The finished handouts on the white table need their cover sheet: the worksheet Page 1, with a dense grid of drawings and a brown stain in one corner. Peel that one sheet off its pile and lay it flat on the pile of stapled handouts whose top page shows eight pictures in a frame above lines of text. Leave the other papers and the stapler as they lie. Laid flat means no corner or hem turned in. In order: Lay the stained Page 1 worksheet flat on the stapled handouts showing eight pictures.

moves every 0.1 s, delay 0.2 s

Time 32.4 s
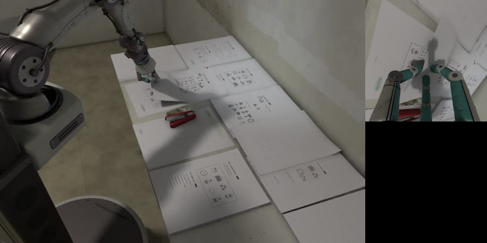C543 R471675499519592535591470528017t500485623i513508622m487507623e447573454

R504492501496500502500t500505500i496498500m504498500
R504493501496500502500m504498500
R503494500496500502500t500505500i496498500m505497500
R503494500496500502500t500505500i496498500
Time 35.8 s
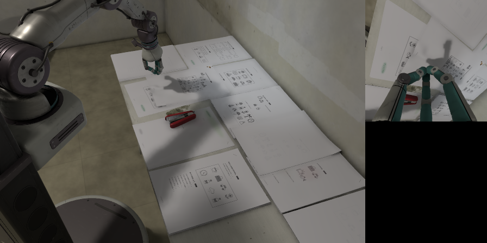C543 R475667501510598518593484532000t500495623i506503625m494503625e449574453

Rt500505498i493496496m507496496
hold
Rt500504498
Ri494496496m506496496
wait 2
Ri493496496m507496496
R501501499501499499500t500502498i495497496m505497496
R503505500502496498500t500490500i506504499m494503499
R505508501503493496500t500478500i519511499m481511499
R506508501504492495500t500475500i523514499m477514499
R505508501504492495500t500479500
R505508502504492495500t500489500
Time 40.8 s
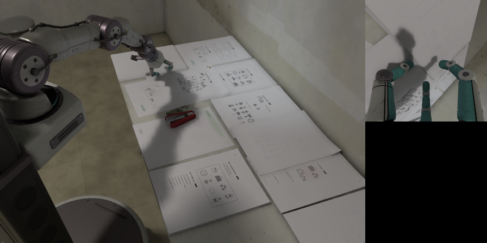C543 R478683530526579555559442556052t500468623i529517623m471516623e444605455

R500501499
R499501498
R497501497
R494500497501500500500
R491500496501500501500
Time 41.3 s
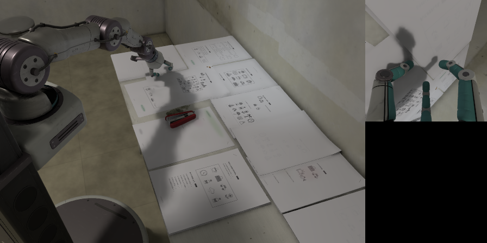C543 R478683530526579555559442556052t500468623i529517623m471516623e444605455

R488500495
R486500494500499501500
R485500494500499501500t500499500
R486500494501500501500t500498500
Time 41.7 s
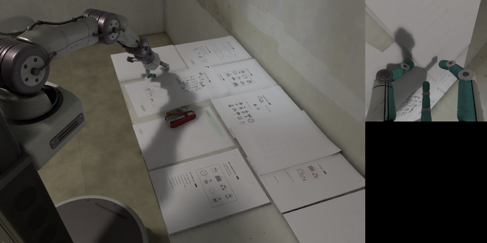C543 R474684528525579556559442556052t500468623i529517623m471516623e443601456

R490500495501500501500
R495500498
Rt500497500
hold
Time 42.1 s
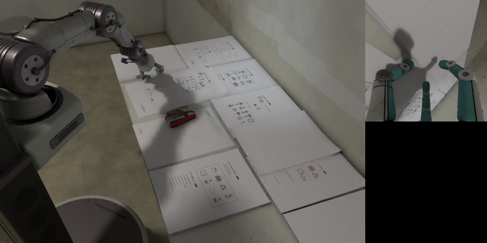C543 R469684526523579557560442556052t500468623i529517623m471516623e441596458

Rt500497501
R501497497
R503491495t500496501
R507488489500500499500
R512488481499501498500t500501500
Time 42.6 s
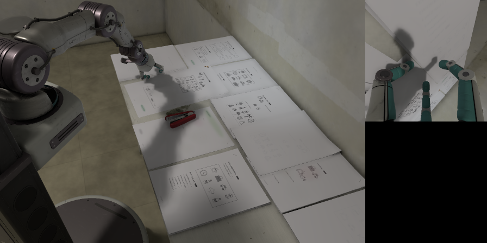C543 R468683526523579557560442556052t500468623i529517623m471516623e441595458

R517491475499501497500
R520495470498501497500
R520499470498502497500
R519504473498502497500
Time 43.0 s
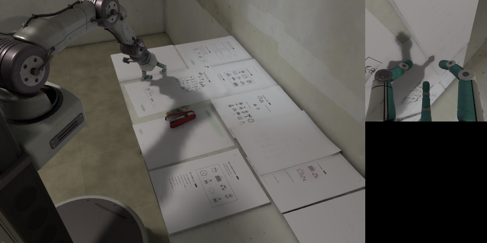C543 R473679519526579556558441556053t500466623i529517623m471516623e445587457

R515508478
R509510485499501498500
R505507492
R503503496
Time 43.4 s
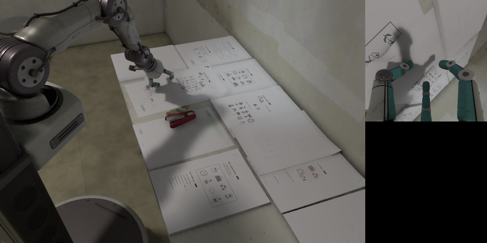C543 R480681508531579553557440556053t500467623i529517623m471516623e450585454

R501500498
hold
hold
hold
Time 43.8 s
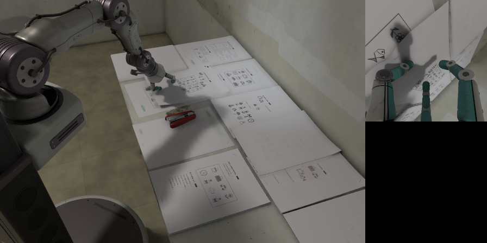C543 R482683506531579553557440556053t500467623i529517623m471516623e451587453

hold
hold
hold
hold
R500500499
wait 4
R496499497
R493499495
R491499493500500501500
R491499494
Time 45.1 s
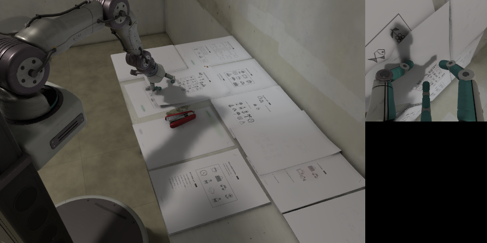C543 R481683506531579553557440556053t500467623i529517623m471516623e451586453

R494500496
hold
hold
hold
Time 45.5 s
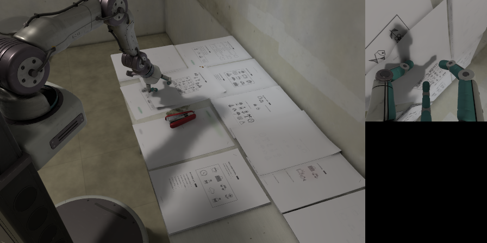C543 R478683504530579553557440556053t500467623i529517623m471516623e450585454

R500499499
hold
R500498499501500500500
R498498499
R495499497
R494499496
R493499495
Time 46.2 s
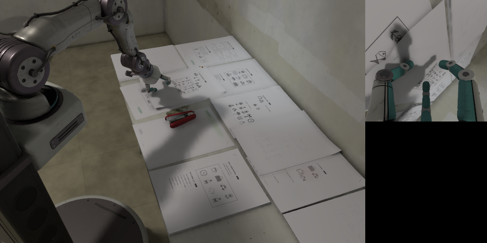C543 R477683503530579553557440556053t500467623i529517623m471516623e450584454

R494499496500500501500
R497499498
hold
hold
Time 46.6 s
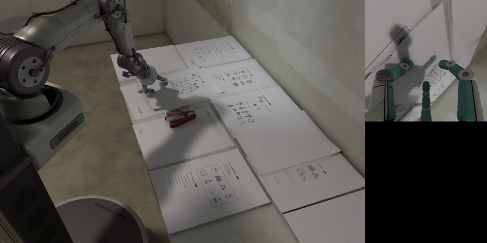C543 R474683502529579553558441556053t500467623i529517623m471516623e449583454

R497500498
R493500496501499500500
R490499494
R488499493501500501500
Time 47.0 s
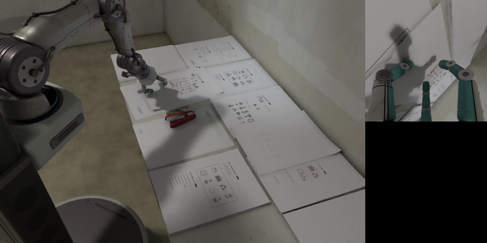C543 R473683501529579554558441556053t500467623i529517623m471516623e449583454

R487500493
R487500493500499501500
R487499493500499501500
R488499493501500501500
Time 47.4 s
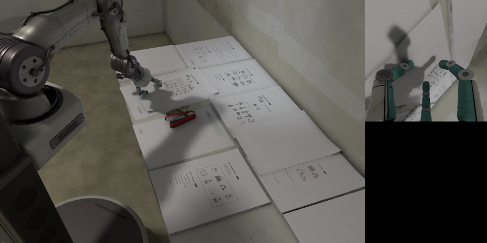C543 R468683499528579555558441556053t500467623i529517623m471516623e447582455

R489500494501500501500
R490500495
R494499497500500501500
hold
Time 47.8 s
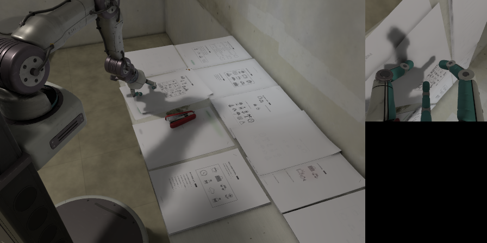C543 R463683496526579556558441556053t500467623i529517623m471516623e445581456

hold
hold
R497500497
R492500494501500501500
R489500493
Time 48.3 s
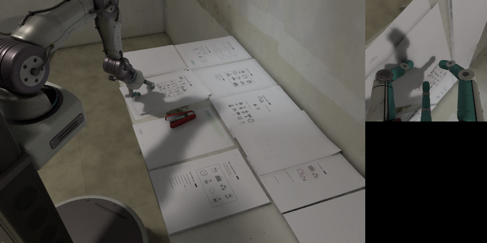C543 R462683496526579555559442556053t500467623i529517623m471516623e444581456

R487500492501499501500
R486499492501499501500
R486499492500499502500
R487499492
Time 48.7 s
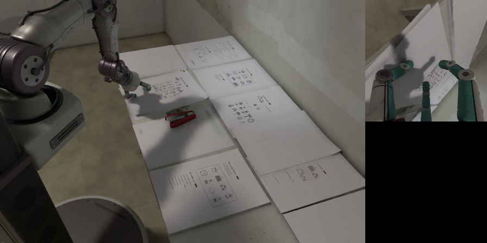C543 R457683493525579556559442556053t500467623i529517623m471516623e443581457

R489500493501500501500
R494500496501500501500
hold
hold
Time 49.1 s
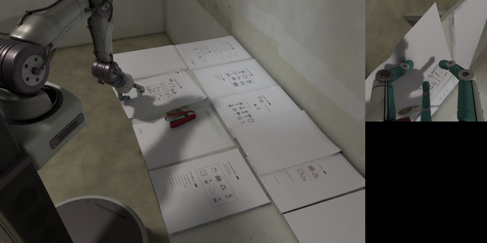C543 R452683490522579557560443556053t500467623i529517623m471516623e440580458

hold
R499499499
R497499498
R495499496
R494498496501500501500
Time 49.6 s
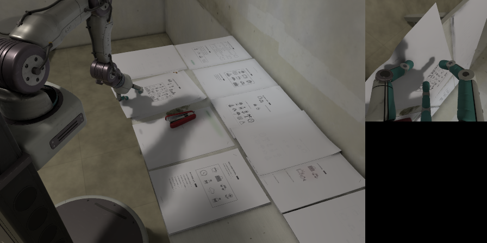C543 R451683490522579557560443556053t500467623i529517623m471516623e440580458

R495496496
R496493497
R493491496500499501500
R489491494
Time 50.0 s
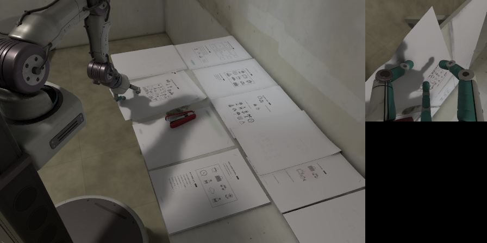C543 R449682489521579558561443555053t500467623i529517623m471516623e439580459

R484493492501499502500
R481497491501499503500
R481503491501499503500
R483508492501499503500
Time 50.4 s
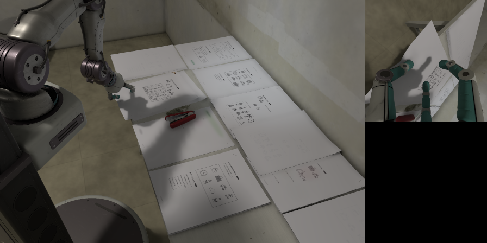C543 R443678486519579559561444556053t500467623i529517623m471516623e436577459

R489511494
R494511497
R498510499
R500507499
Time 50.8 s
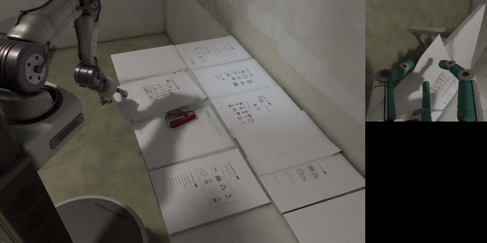C543 R437682483515579559562446556053t500467623i529517623m471516623e432581461

R501503499
hold
hold
R502502500501497497500
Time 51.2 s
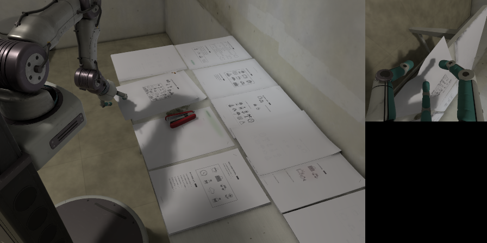C543 R437685483515579560562446556053t500467623i529517623m471516623e432584461

R503504501502493493500
R506504502502494493500
R509503503502496495500
R510502505501498496500
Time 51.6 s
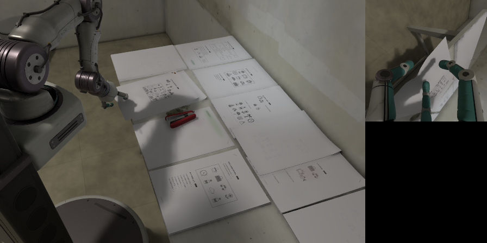C543 R437686484516577562555441559053t500467623i529517623m471516623e432586461

R510500506500500498500
R509498505
R508498504
R507495503499502501500
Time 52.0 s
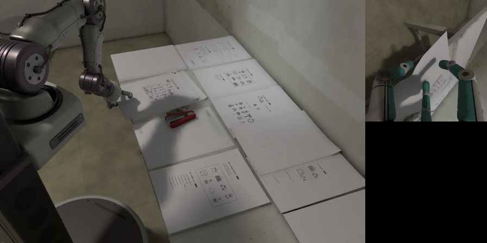C543 R441687486519575563551438559053t500467623i529517623m471516623e434588461

R506492501499503502500
R506491500498506505500
R507490499496510508500
R508489499495512510500
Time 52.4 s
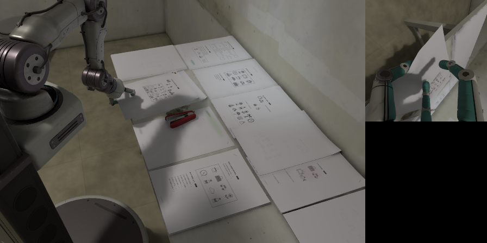C543 R444684488519577561555440558053t500467623i529517623m471516623e436585460

R509489499494512510500t500501500
R508490499494512509500t500505499i495497499m505497499
R508491499494512509500t500505500i496498500m504498500
R507492498494511508500i496498500m504498500
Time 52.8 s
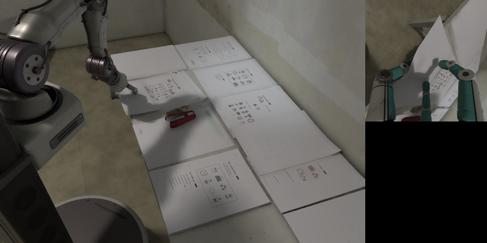C543 R447680488518584551572453551052t500468623i529517623m472516623e437576459

R506492498494510507500t500504499i496498499m504498499
R506493499495509506500t500503500i497498500m503498500
R505493499495507505500t500503499i496498499m503498499
R504494499495504504500t500503501i497499501m502499501
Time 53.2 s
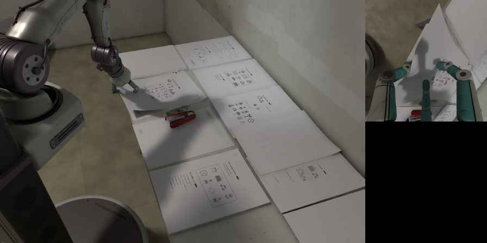C543 R449677487515590541584467542041t500473623i524514623m476514622e438569457

R503494500496502503500t500504501i497498501m503498501
R502495500497501502500i497498501
R502496499498500501500t500504500i496498500m504498500
Rt500505498i495497498m505497498
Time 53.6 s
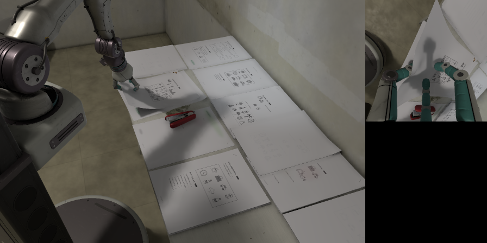C543 R451675487513593533588474539034t500477624i521512623m479512623e439566455

Rt500502500i499499500m501499500
R500499500m501500500
Ri501500501
Rt500499500
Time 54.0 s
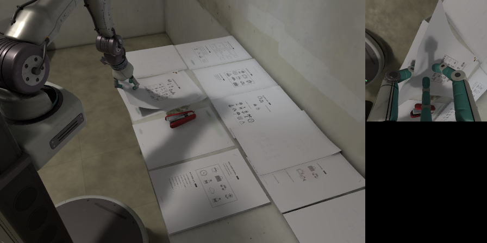C543 R451674487513594532588475540026t500481623i517510623m483510623e439565455

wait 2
R502498499499500500500t500501500i499499500
R502497500498500501500t500505498i495497497m505497498
R502496500498500501500t500503500i497498500m503498500
R503496500498500501500t500503499i496498499m503498499
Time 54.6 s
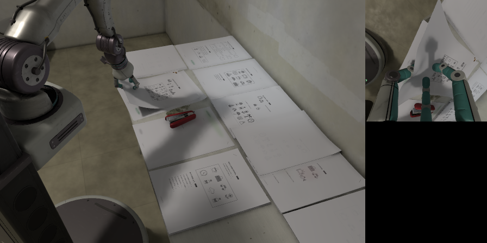C543 R451674487512594531588475540026t500480623i517510623m483510623e439565455

R504495500498500501500t500502501i499499501m502499501
R504495501497500501500t500502499i498499499m503499499
R503494501497500501500t500503501i498499501m502499501
R504494501497500501500t500502499i497498499m502499499
